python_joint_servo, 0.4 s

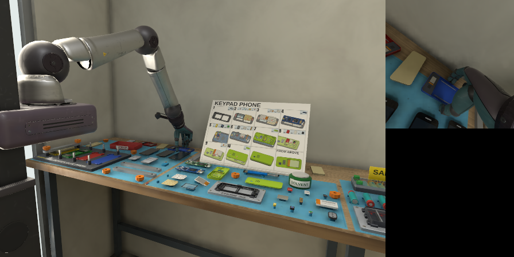R joints 14 72 13 69 -45 4 29, 726 -50 815, 0 0 -100, 100 1 0, 65, tips 16 7 124, 23 87 125, 7 87 125, -10 40 66, -21 39 59. Torso joints 766. Base. Camera -368 -639 1130, 89 43 -17, 44 -90 2
arm.servo_j([0.249, 1.259, 0.219, 1.206, -0.787, 0.072, 0.510])
arm.gripper.move(0.065)
arm.move_thumb(0.016, 0.007, 0.124)
arm.move_index(0.023, 0.087, 0.125)
arm.move_middle(0.007, 0.087, 0.125)
arm.move_ring(-0.010, 0.040, 0.066)
arm.move_little(-0.021, 0.039, 0.059)
torso.move(0.766)
base.move(0.000, 0.000, 0.000)

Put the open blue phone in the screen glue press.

arm.servo_j([0.246, 1.261, 0.215, 1.204, -0.786, 0.070, 0.512])
arm.gripper.move(0.054)
arm.move_thumb(0.015, 0.013, 0.124)
arm.move_index(0.024, 0.082, 0.125)
arm.move_middle(0.007, 0.082, 0.125)
arm.move_little(-0.021, 0.040, 0.059)
